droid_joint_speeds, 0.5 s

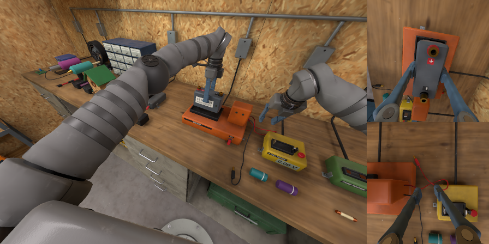R joints 79 52 -68 108 -150 115 21, 590 -278 135, 37 -5 -93, -13 -99 0, 36. L joints 103 -6 -105 30 -108 114 -110, 683 7 165, 0 1 -100, 95 -30 0, 64. Camera 101 18 530, 69 15 -70, 22 -98 0

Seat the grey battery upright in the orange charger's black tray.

[0.00, 0.00, 0.00, 0.00, 0.00, 0.00, 0.00, 0.71, -0.06, 0.03, 0.00, 0.09, -0.01, -0.09, 0.10, 0.59]
